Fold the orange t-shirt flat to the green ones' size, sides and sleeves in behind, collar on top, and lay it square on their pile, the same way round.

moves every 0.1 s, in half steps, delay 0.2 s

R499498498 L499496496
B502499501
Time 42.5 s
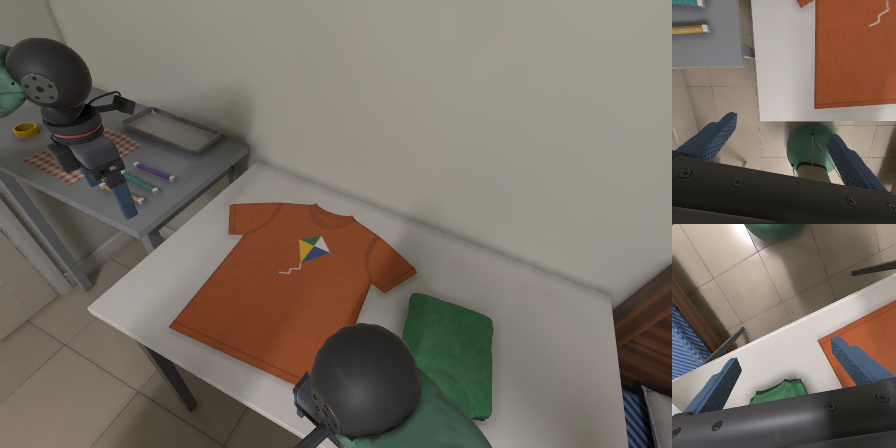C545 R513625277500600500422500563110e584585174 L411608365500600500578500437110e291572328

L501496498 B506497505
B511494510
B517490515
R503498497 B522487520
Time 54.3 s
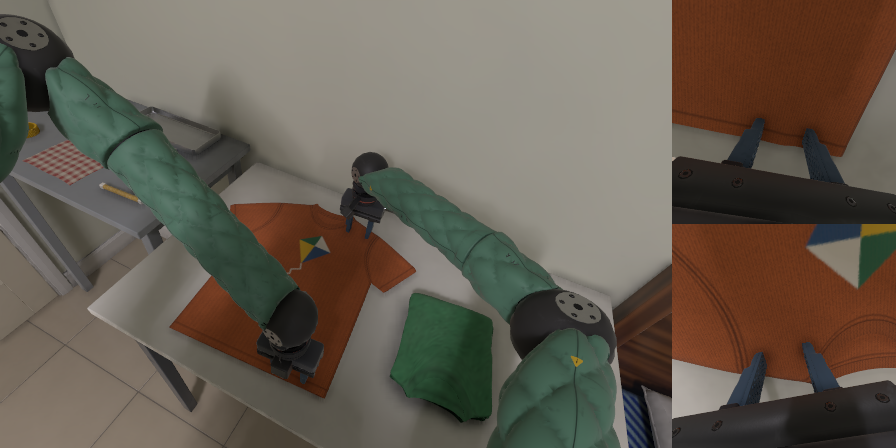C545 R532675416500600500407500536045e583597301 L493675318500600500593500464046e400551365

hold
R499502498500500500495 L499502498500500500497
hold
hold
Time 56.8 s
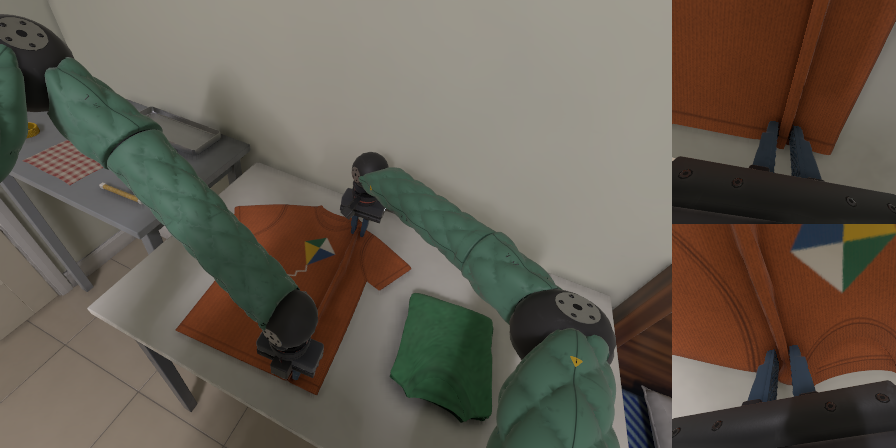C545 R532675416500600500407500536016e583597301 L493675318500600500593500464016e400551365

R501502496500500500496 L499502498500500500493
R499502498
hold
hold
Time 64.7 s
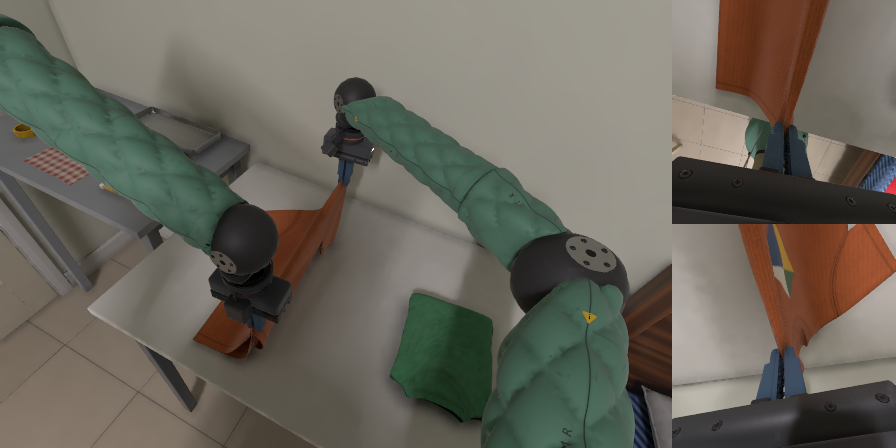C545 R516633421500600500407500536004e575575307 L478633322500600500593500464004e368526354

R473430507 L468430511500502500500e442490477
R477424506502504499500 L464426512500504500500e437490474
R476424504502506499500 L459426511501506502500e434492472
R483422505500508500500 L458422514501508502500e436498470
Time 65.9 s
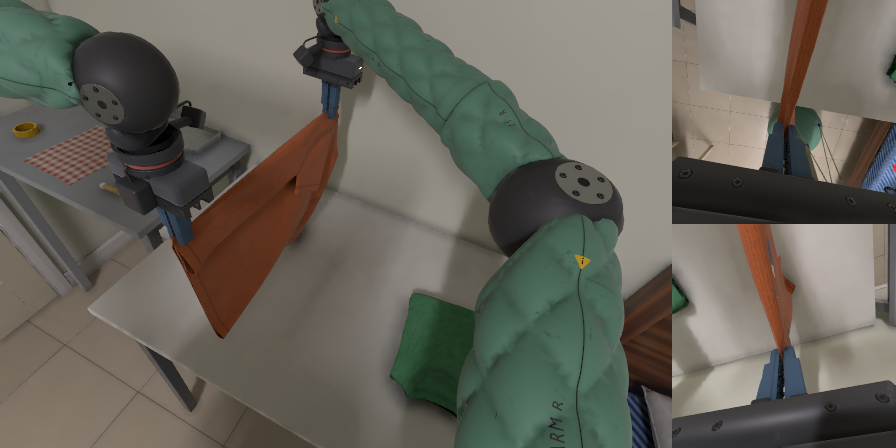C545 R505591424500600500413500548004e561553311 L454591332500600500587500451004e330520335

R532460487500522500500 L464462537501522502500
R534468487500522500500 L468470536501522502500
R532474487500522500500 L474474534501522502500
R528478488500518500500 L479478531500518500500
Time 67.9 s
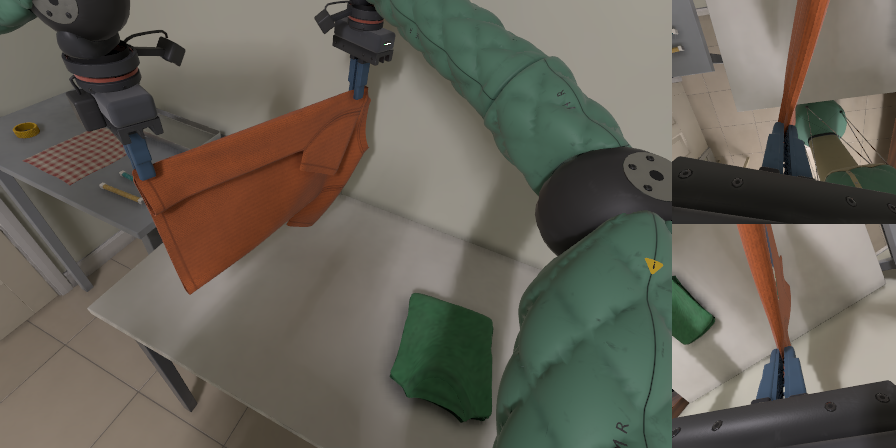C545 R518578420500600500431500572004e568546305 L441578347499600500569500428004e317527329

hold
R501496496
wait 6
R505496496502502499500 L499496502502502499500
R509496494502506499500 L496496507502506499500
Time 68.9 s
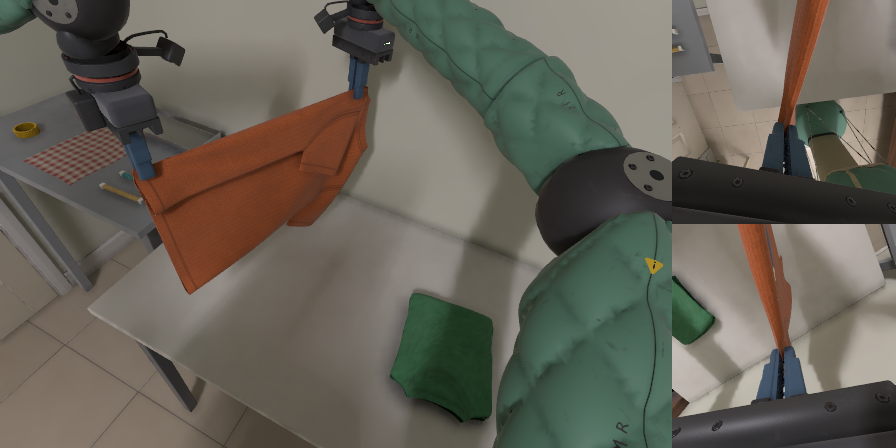C545 R517577420500600500431500572004e569546305 L441578347500600500569500428004e317527329

R514494492501510502500 L492494517500510500500e499508502
R520494488501512502500 L490494524500512500500
R525492487500516500500 L487492535500516500500
R529492484500520500500 L484492546501520502500
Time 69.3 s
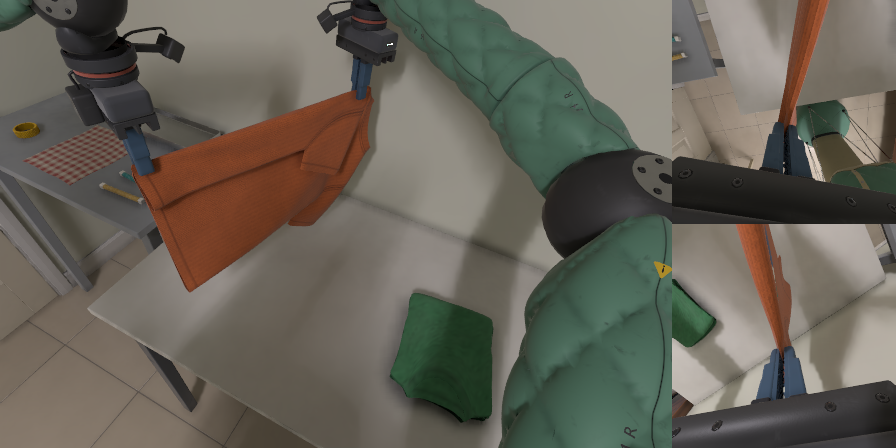C545 R519577419500600500435500576004e570546305 L439577350500600500565500424004e316528329

R532492481500526500500 L482492557502526501500
R538492479502528501500 L482492565502528501500e503516512
R535492478502528501500 L484492569502528501500e508512512
R535492478502528501500 L487492568502528501500e511512516
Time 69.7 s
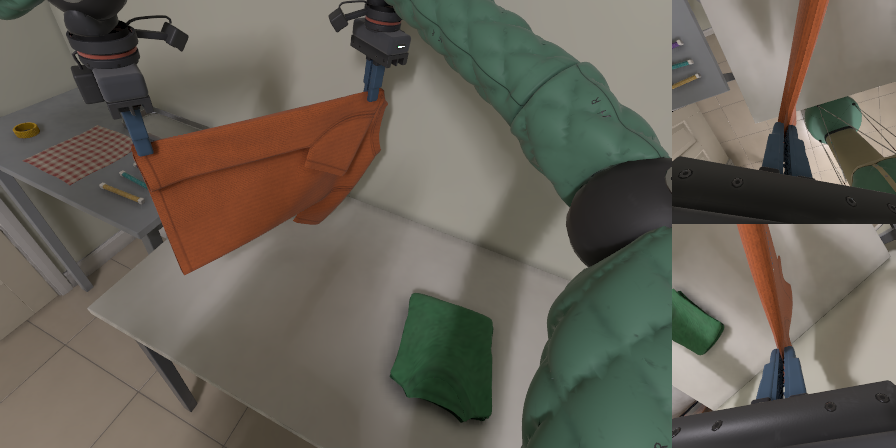C545 R525576416500600501448499585004e575546302 L436576361500600501552501415004e314531329

R529492478501528502500 L490494569502528501500e514512519
R528492480501526502500 L492494571502526501500e520508521
R524494481502524499500 L494494570504524501500e523508523
R524494481502524499500 L498494569504524501500e527506524
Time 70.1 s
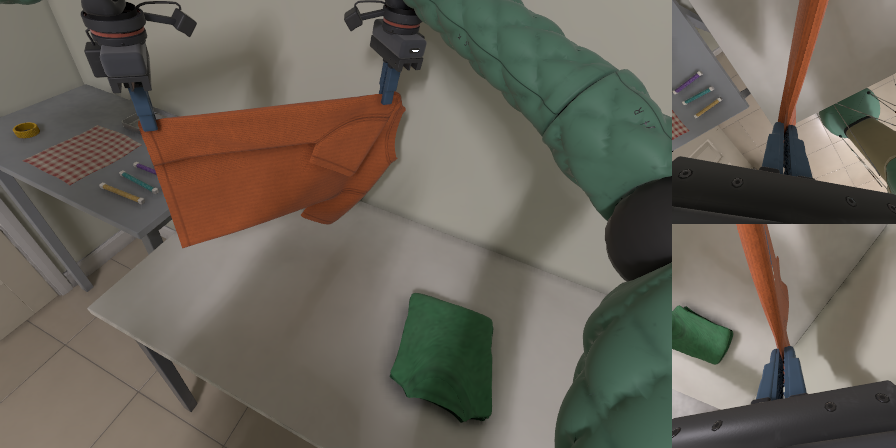C545 R532575413499600502465498594004e582546297 L433576376499600501535502406004e315533331

R522494482502524501500 L501494566504524501500e530504525
R519496485502524501500 L505494565504522501500e534502526
R519496486502522501500 L507494564504522501500
R515496488502520499500 L507496564504522501500
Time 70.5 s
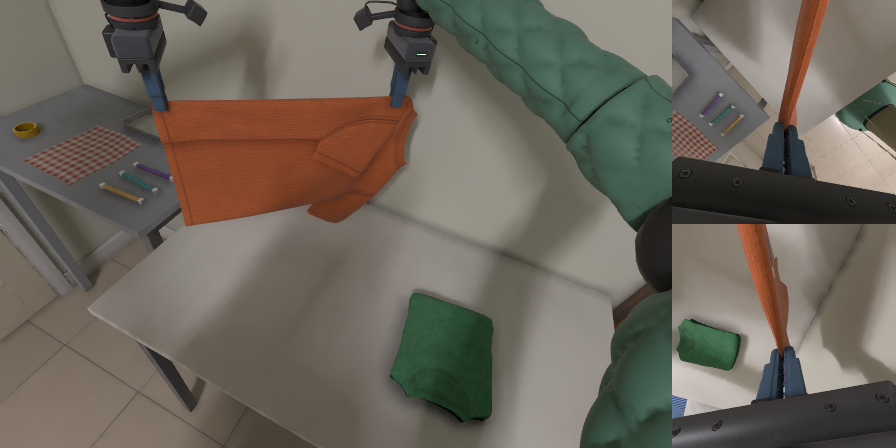C545 R536575409499600504482496598004e587545293 L432575391499600504518504402004e318534334

R513496488504520499500 L509496564504520501500
R514496490504520499500 L511496563504520499500e543502530
R516498491504520501500 L513496563504518499500e543500528
R512498492504518501500 L514496560504518501500e545502529
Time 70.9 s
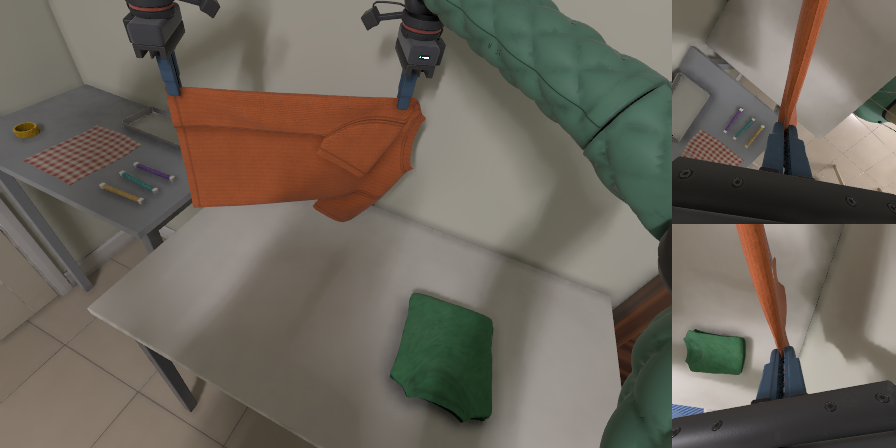C545 R540575408500600506497494600004e590545291 L434575405500600506502506400004e324534338

R511498495504518501500 L515498562506518500500e548506532
R509500495504518499500 L519498561506518500500e550504530
R510500497504518499500 L519500561506518498500
R510498497504518499500 L519498561506518498500
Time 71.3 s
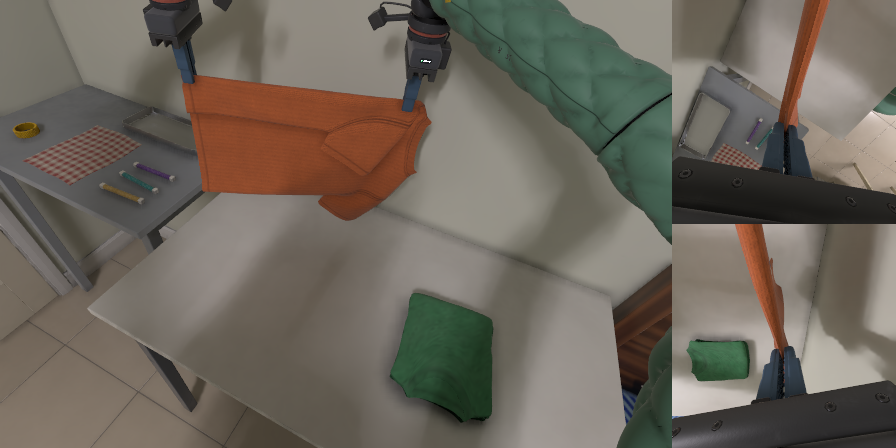C545 R542575407501600509511491599004e593544288 L437575419501600508489508401004e331534343

R508498500504516501500 L518498559506516498500
R507500502506516500500 L520500557506514500500e556506530
R507502504506516498500 L522500556506514500500e557506528
R509500504506514498500 L523500554506514498500e555510528
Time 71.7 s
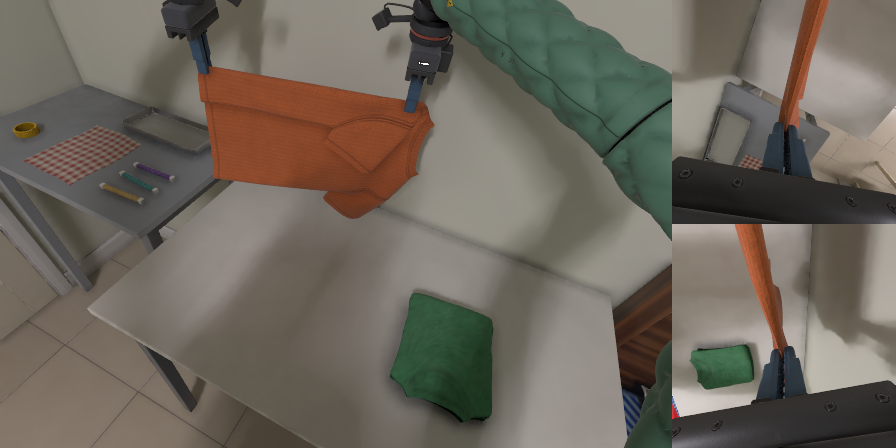C545 R543576408502599511523488597004e594544287 L440576432503599511477511403004e338535347

R507500504506512498500 L519502549506512498500e551514526
R506500507504510499500 L515500541506510498500e548512524
R504502505504508499500 L515498531506508498500
R503500503504506499500 L511498526504506499500
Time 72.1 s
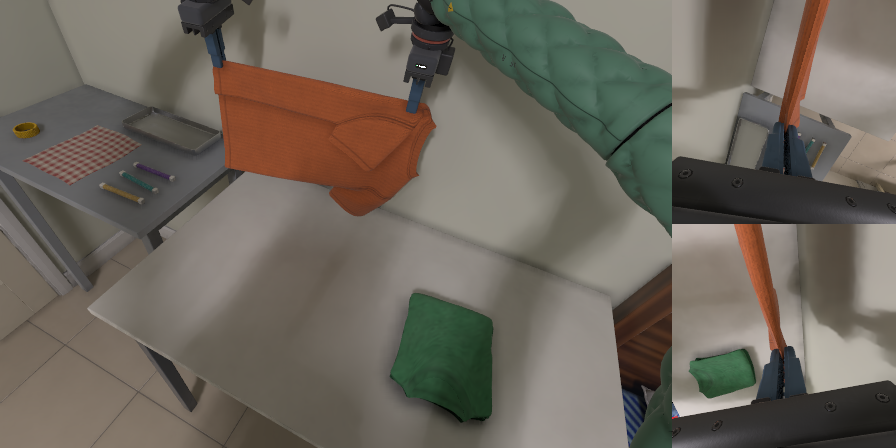C545 R545577409505599515532484593004e595544287 L445577444505599514468515406004e346535351

R504498501502504499500 L509498518504506499500
R504498501502504499500 L506496509
L504496501
hold
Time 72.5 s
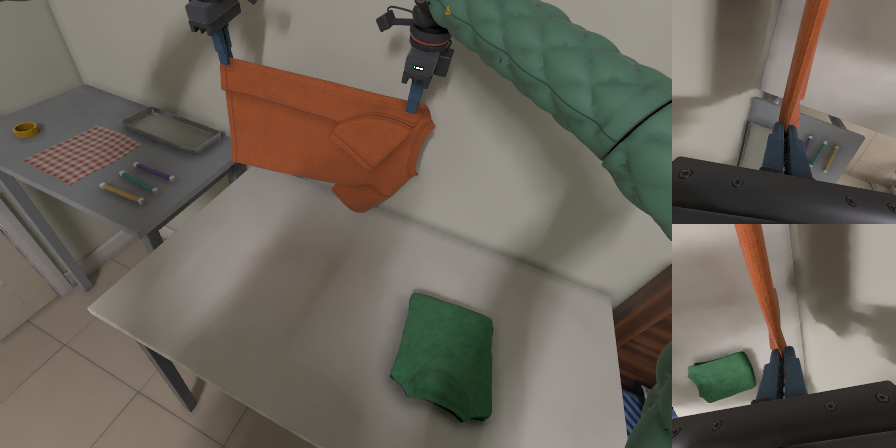C545 R545577411506599516535483592004e594544287 L446577449506598516464517408004e350537353

hold
L501494498
hold
hold
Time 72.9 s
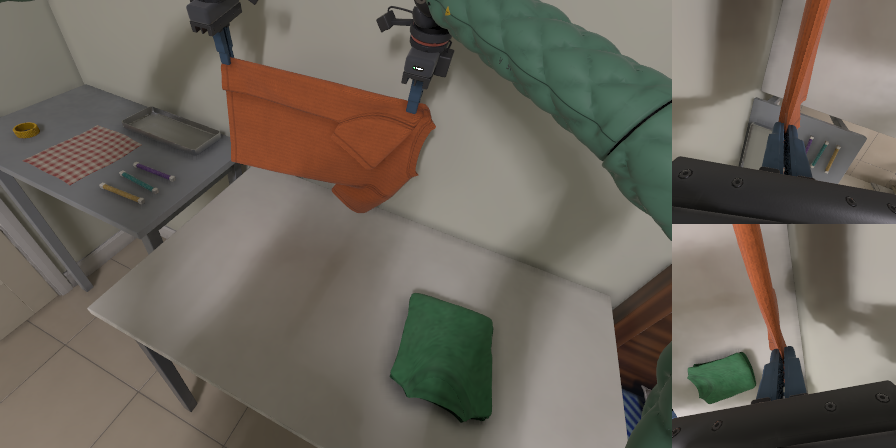C545 R546577411506598517536482592004e594544287 L447577450506598516464518408004e351537353

R499496498
L499496498
hold
hold
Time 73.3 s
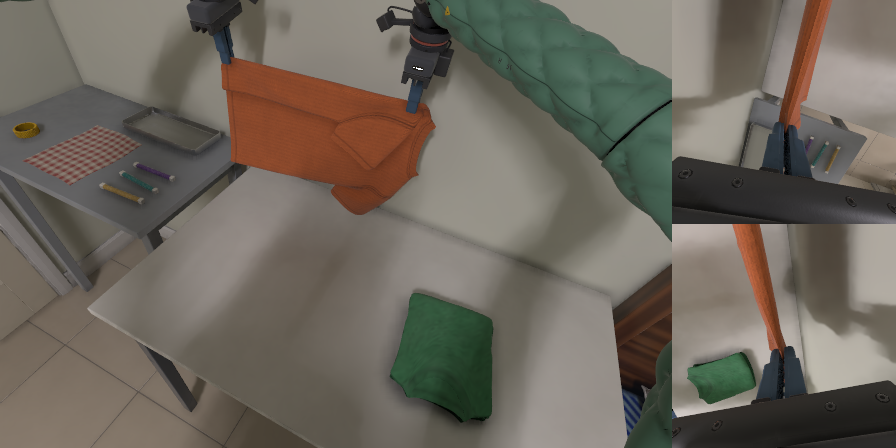C545 R545577411506598517536482592004e594544287 L447577450506598516464518408004e351537353

hold
hold
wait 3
R500500494 L500498494
R499504490 L499504490
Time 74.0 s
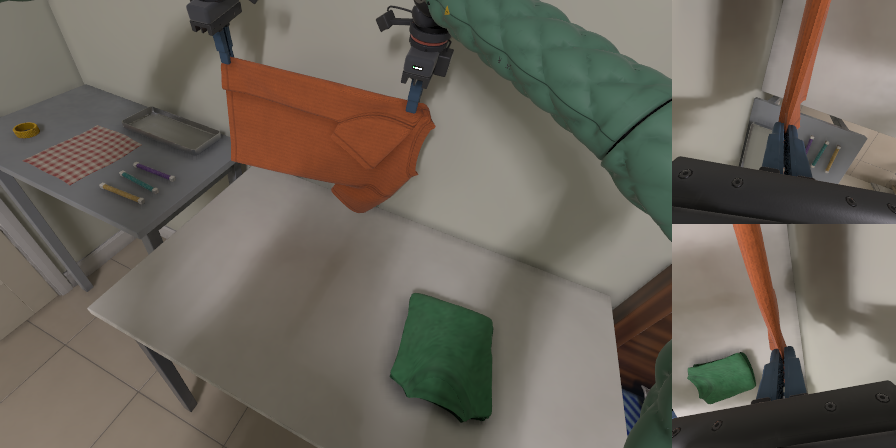C545 R545577411506598517536482592004e594544287 L447577450506598516464518408004e351537353

R496512485502500499500 L496510485502500499500
R494518479504500499500 L494516479504500499500
R491524474504500499500 L493524473506500498500
R491530467504500499500 L489530468506500498500e481518499
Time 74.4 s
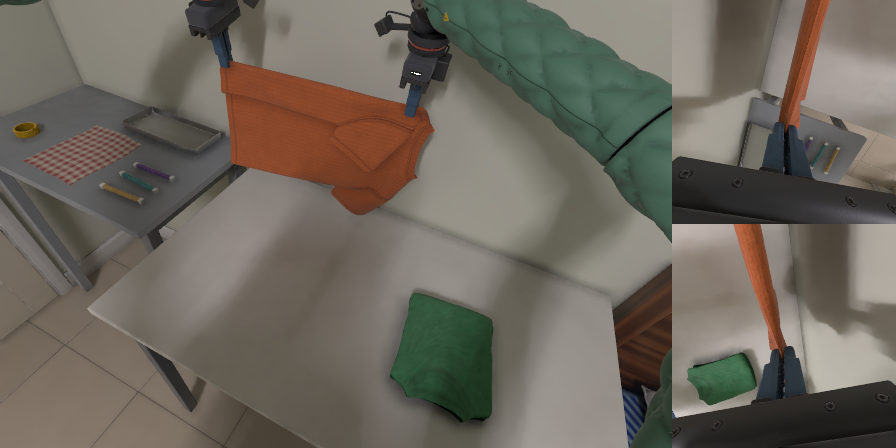C545 R545580409507598518536481591004e595545286 L446579448507598517464518408004e349537353

R488536464505500496500 L488536464506502498500e476518496
R486542458507500496500 L485540459506500498500e469522494
R486544456508500498500 L484544457507500496500e467528494
R483546455508500498500 L483544455507500496500e464528491
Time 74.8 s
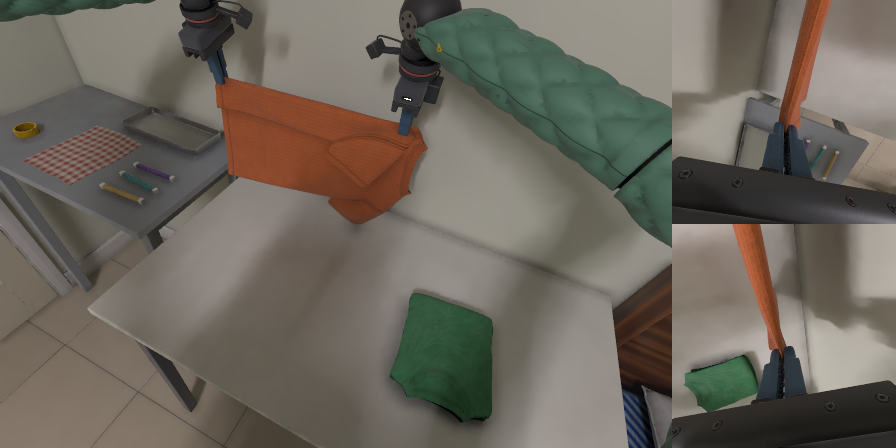C545 R542587403509597521535477591004e600547283 L444587442508597522464523409004e341540350

R483544455506500498500 L485544454507500496500
R483544455506500498500 L485542454506500498500
R485544452508500498500e517520487 L483544453506500498500
R485544452508500498500 L483544453508500498500
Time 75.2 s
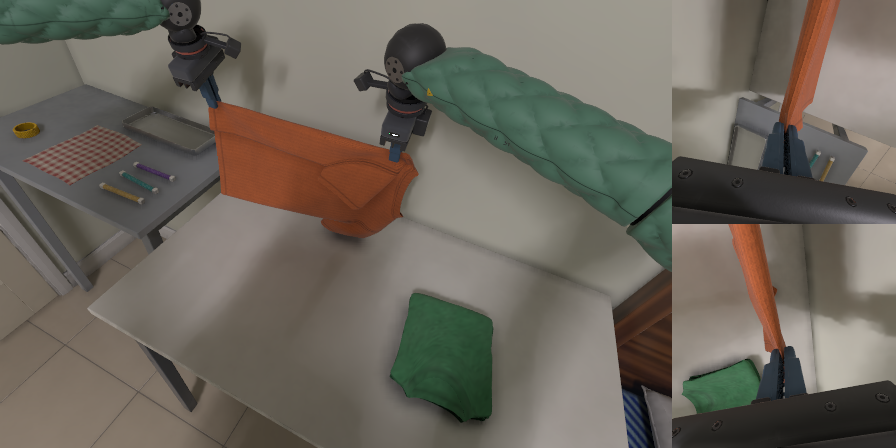C545 R539597394510596526535472589004e607551277 L440597433510596527465529411004e331544346

R485542452508500498500 L483544453507500496500
R483544453508500498500 L483544453507500496500
R483544453507500496500 L483544453508500498500e474520487
R485546454507500496500 L483544453508502498500
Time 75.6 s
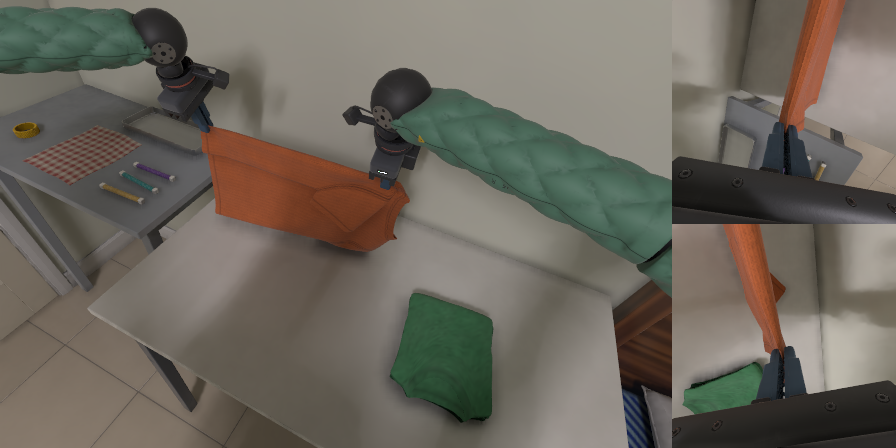C545 R535607385512594532534466588004e612554273 L436607424512594532466534412004e321550342

R485548452508500498500 L485544452508502498500
R485546454508500498500 L483546455507500496500
R483548455508500498500 L485548454509500495500
R483548455510500497500e504522499 L483548455510500497500
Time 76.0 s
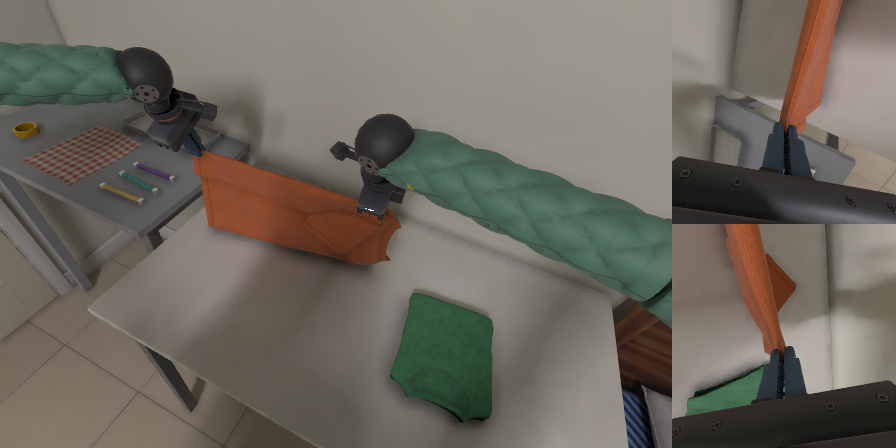C545 R531617376514592537533460586004e615558269 L433617414514592537466539415004e313554337

R483550453509500495500 L483548455510500497500
R485548454509500495500 L483548455507500496500
R485550454508500498500 L483548455507500496500
R483550455508500498500 L485548454510500497500e482524486
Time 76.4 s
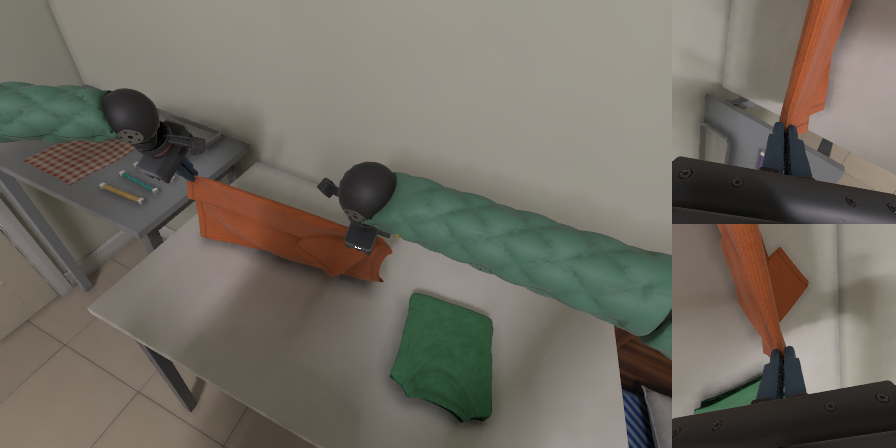C545 R528628367517589543532454583004e618562267 L429627405517589543468546417004e306561333

R484548457510500497500 L486546456510500497500e482520486
R484546457509500495500 L485546454508500498500
R486546456507500496500 L484546457507500496500
R484546457507500496500 L484546457509500495500
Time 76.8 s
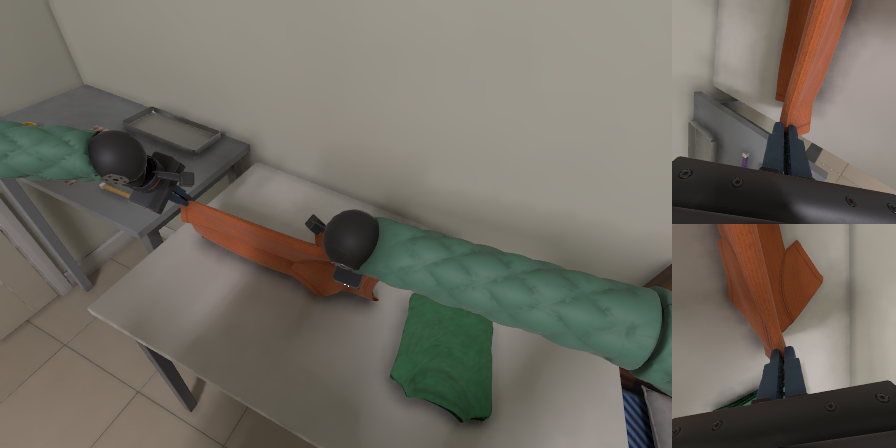C545 R525638358518586548531448580004e620568265 L426638396519586548469552420004e300566328

R484548457510500497500 L484548457510500497500
R484544457510500497500e496532507 L486544456508500498500
R486546456508502498500 L484544457508500498500
R486542456507500496500 L485540459507500496500
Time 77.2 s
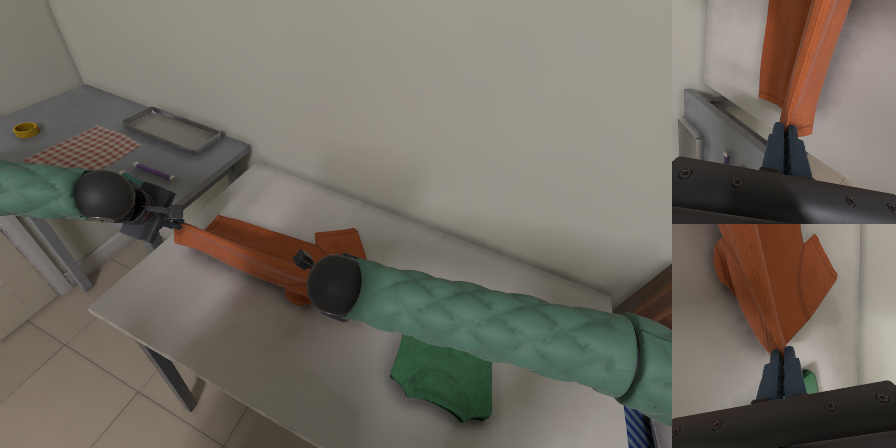C545 R521648349520582553530443576004e620575266 L423649388521582553470557424004e295572323

R486538456507500496500 L484536457507500496500
R484534457506500498500 L484534457506500498500e491514488
R485530459504500499500 L486530456506500498500
R486530458504500499500 L486526458
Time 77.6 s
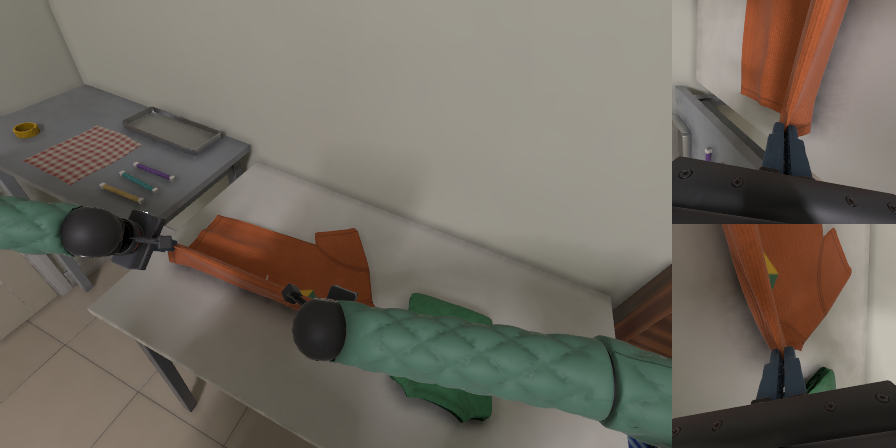C545 R518657340523579557529438573004e620581267 L419657379522579557472562427004e290578318

R486526456504500499500e492524508 L484526457504500499500
R485522459504500499500 L485522459
R484522457 L483520455502500499500
R486520456 L484518457
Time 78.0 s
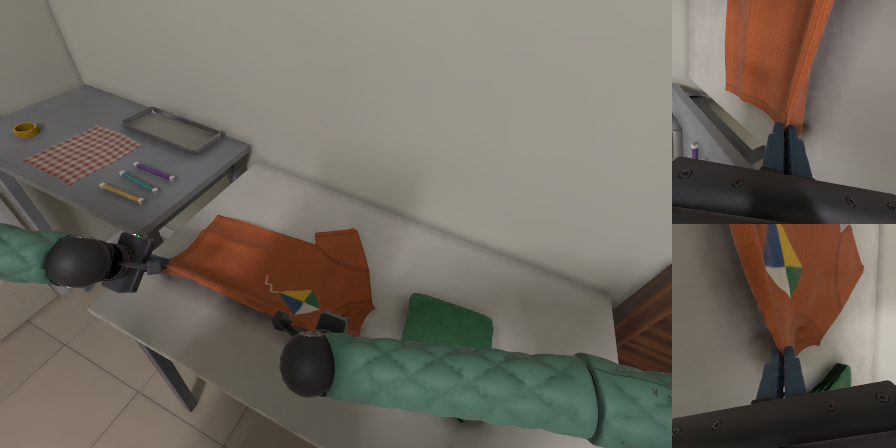C545 R514664332523577560528436572004e619587267 L416664371523577560472564428004e287581314

R486514458 L487514460
R488510464 L489510466
R490508472 L490506470
R492504477e492506508 L492504477
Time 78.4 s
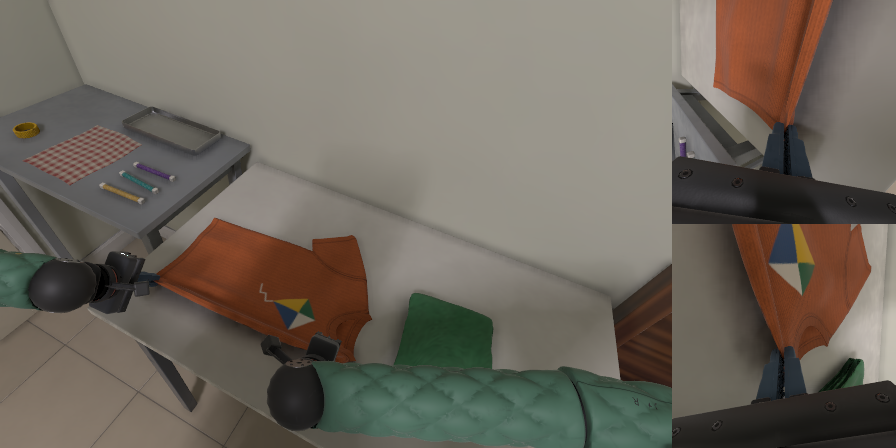C545 R511668324523577560528436571004e618592268 L413668363523577560472564429004e283583309

R495502483 L496502485
R497500488 L497500488
L498498492e499508498
hold
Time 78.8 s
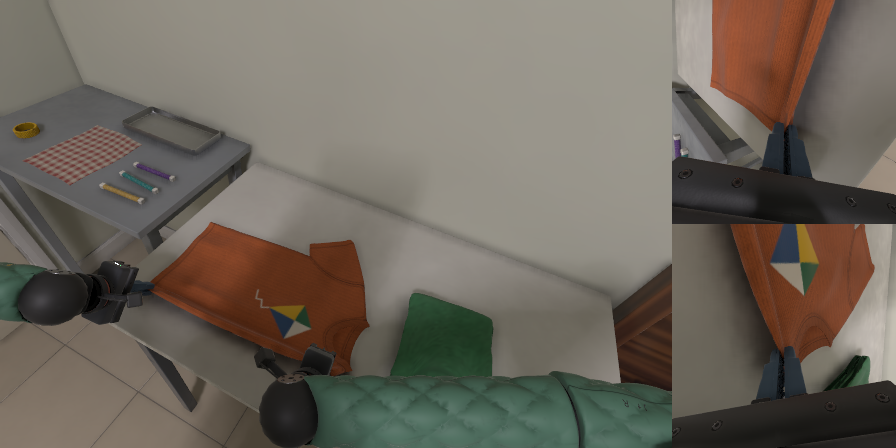C545 R510669320523577560528436571004e617594269 L411669359523577560472564429004e282584307

hold
R501498498
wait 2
L501498498
hold
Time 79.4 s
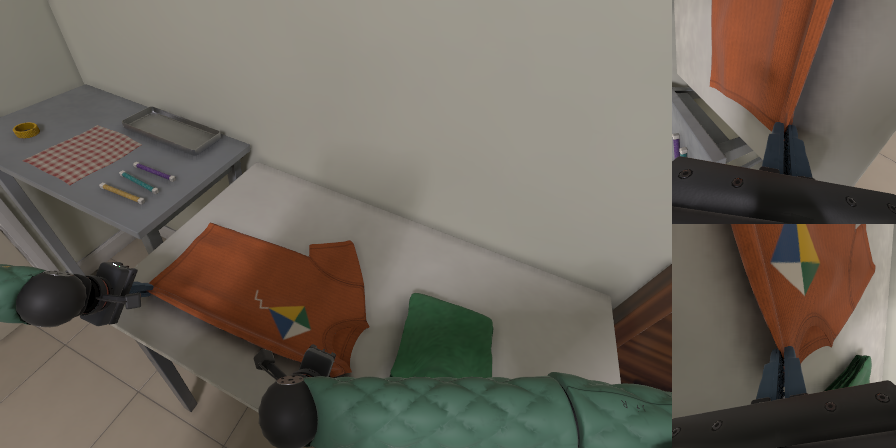C545 R509669319523577560528436571004e617594269 L411669358523577560472564429004e281585306

L499498498
hold
hold
hold
R498500494504500499500 L500500494502500499500
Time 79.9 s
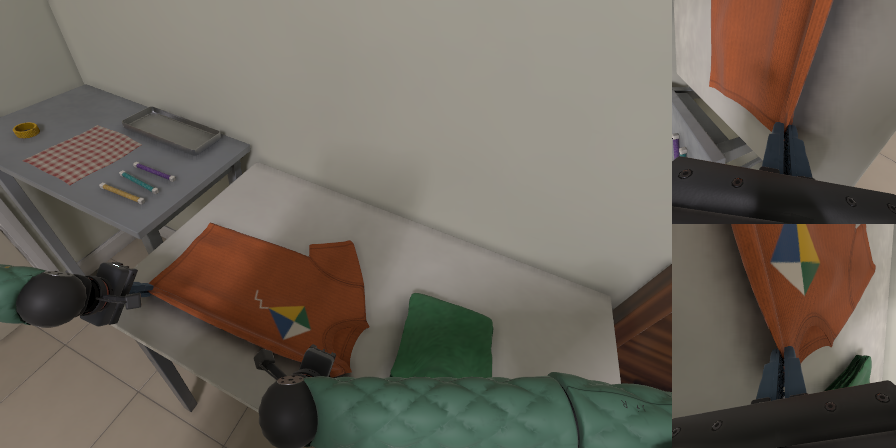C545 R509669319523577560528436571004e617594269 L411669358523577560472564429004e281585305

R497502490504500499510 L499502490504500499510
R497504490504500499500 L497502490506500498500
R500500492506500498520 L498500494506500498520
R500500494
hold
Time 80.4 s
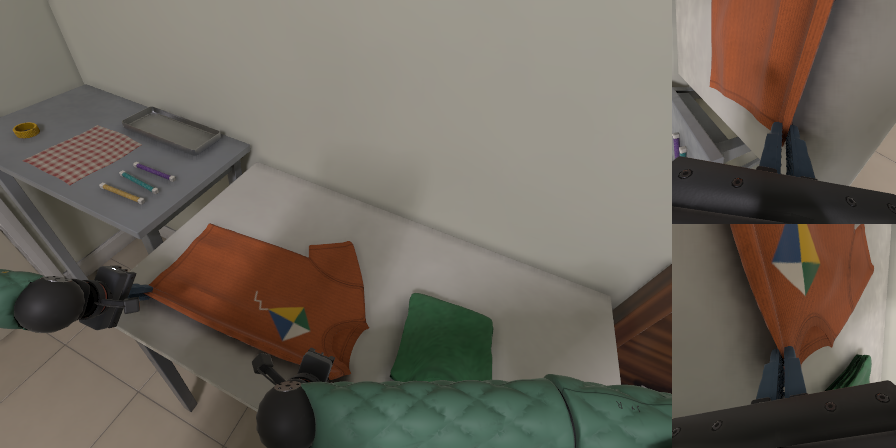C545 R509670318523575561527434570007e616596270 L410670357524575561473566430014e281586305

L501496498
hold
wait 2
R498494494 L498494494
R497490490 L497492490
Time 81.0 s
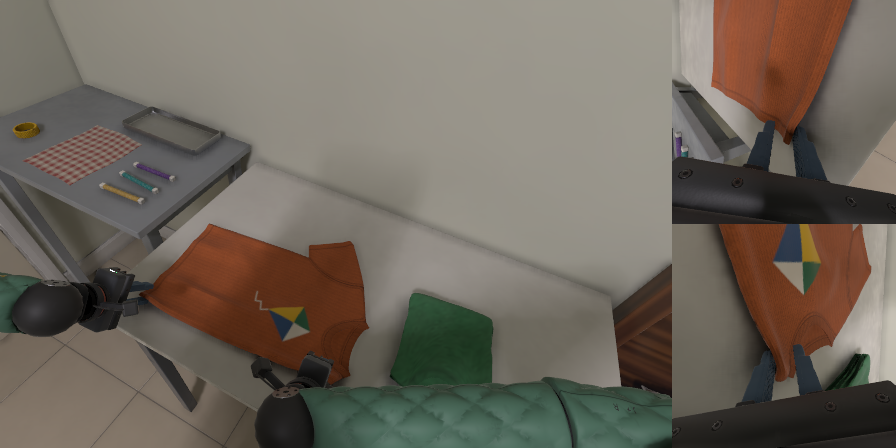C545 R509670318524574563527433569024e616596270 L410670357524574562473567431024e280586305

R496486485498500501500 L497490488
R495484481496500501500 L497490490498500501500
L498492494
R500496494
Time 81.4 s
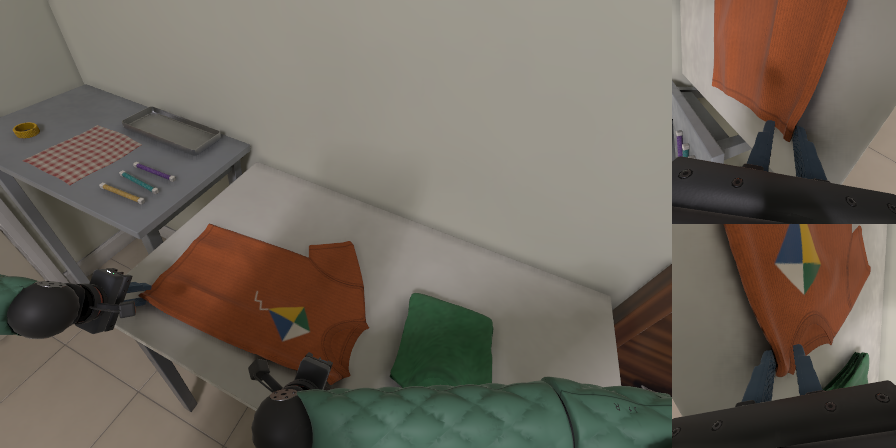C545 R508668316524575562527434570024e616596270 L410669355524574562473567431024e280586303

hold
hold
hold
R499494498500502500500 L501492498
R500490500 L502488499498500501500
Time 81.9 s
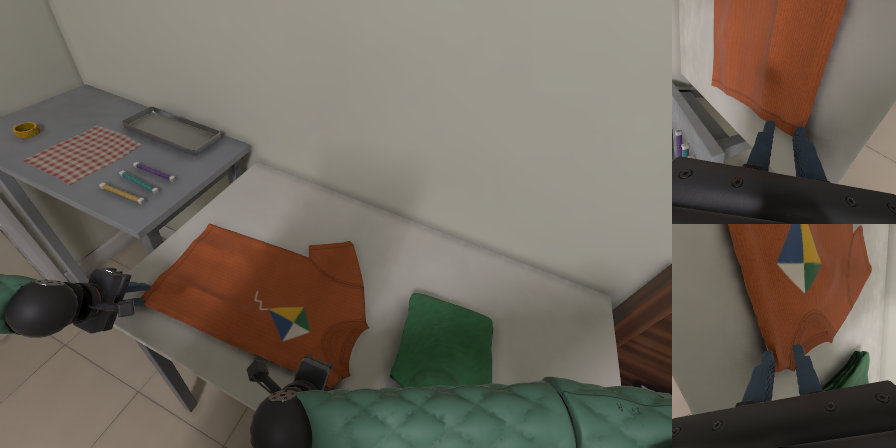C545 R508668315523575561527434570024e616596270 L409669355524575562473566430024e279586303

R501482504498502501500 L502482501496500501500
R504478507494500502500 L504476505494500502500
R506472513490500503500e507468496 L504466507493500504500
R509470518489500505504e512462491 L507464511491500505504
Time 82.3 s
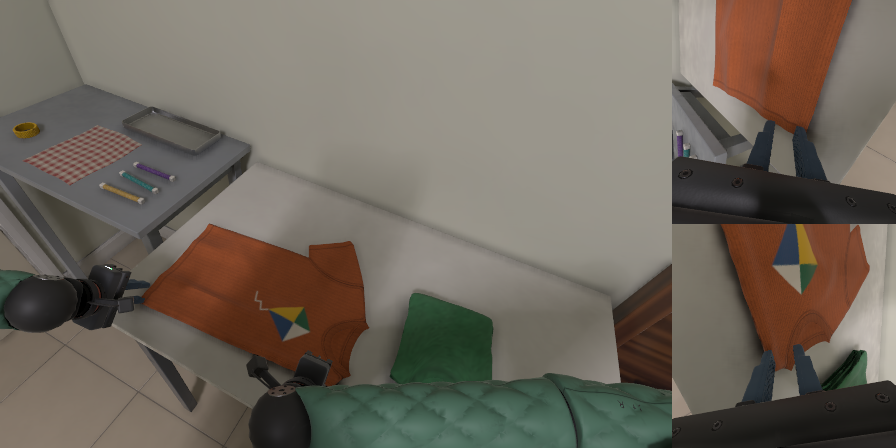C545 R508666316524576560528435571024e616595271 L410667356524576560472565429024e279585302

R511468524487500506500 L511464516487500506500
R511474524485500506504 L510472522485500506504
R512478530483500507500 L512476528483500507500
R513484534481500507504 L513482532481500507504
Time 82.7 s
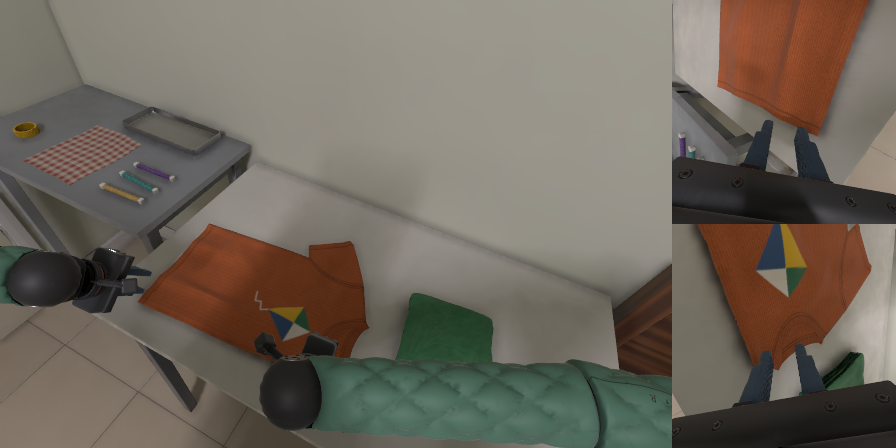C545 R510660320521582553530443576032e618588269 L411660359521582554470558424032e280583304

R517484541478500510500 L517482539478500510500
R518484545476500511504 L520484542476500511504
R520486551474500511500 L522484550474500511500e549470565
R520488551474500511505 L521488552474500509500e553470564
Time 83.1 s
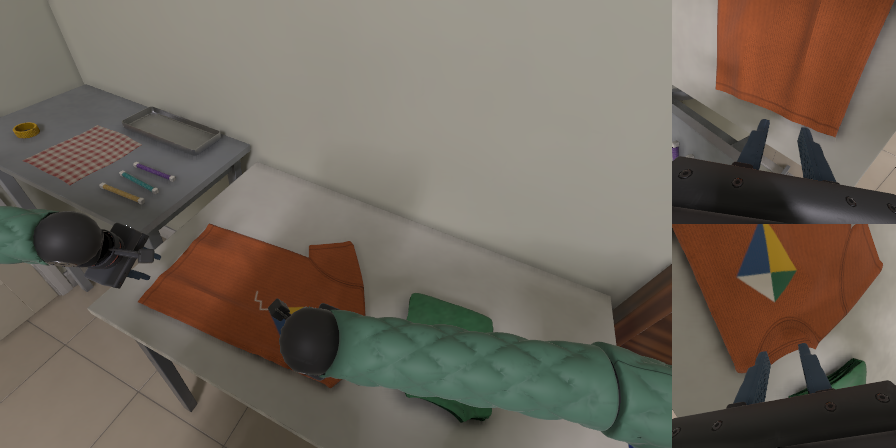C545 R512657328516590540533456584040e620583266 L414657366516590541467544416040e285580312

R519490547478500510500 L520490551475500509500e556476561
R518492545480500510500e491492511 L518492545478500510500e553478558
R517498541481500507500e488498516 L517494541482500509500
R515496539485500506500 L518496536485500506500
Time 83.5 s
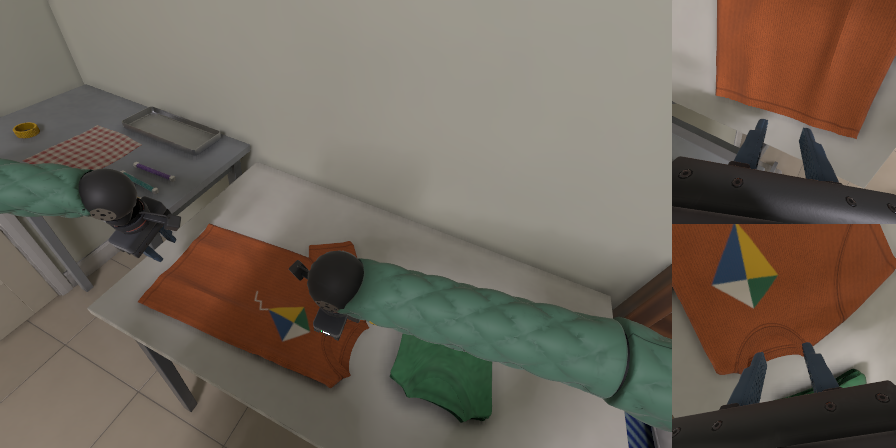C545 R516656339509597524536474590045e620580266 L418656377510597524465526410040e295574324

R513510534485500506500 L515508533485500506500
R516512535485500506500 L513512534487500506500
R515516533487500506500 L515514531489500505500
R513520532489500505500 L514518529489500505500
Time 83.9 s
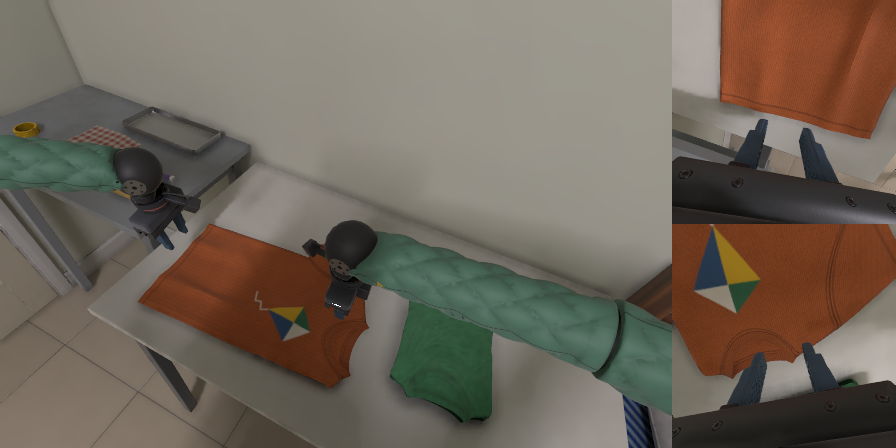C545 R519657347505599511537488592045e618580268 L421656386505599512464513408040e304571332

R512524528491500505500 L512524528489500505500
R511526526493500504500 L511526526491500505500
R510524522494500502500 L510524520494500502500
R509518516496500501500 L508518514496500501500
